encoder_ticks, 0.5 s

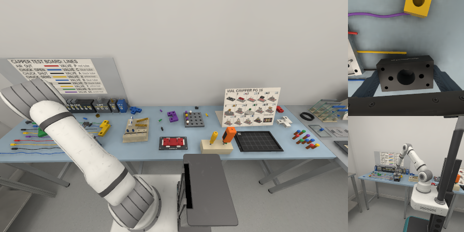R joints 38 44 104 0 32 45, 484 -329 23, 1 0 -100, -99 -13 -1, 96. Torso joints 525. Base. Head -90 46. Camera -76 69 738, 0 -70 -72, -100 0 0
2479,2547,3226,2052,2417,2555,96,525,0,0,2048,1024,2570

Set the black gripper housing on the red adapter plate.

2530,2390,3311,2051,2489,2520,86,525,0,0,2048,1025,2570
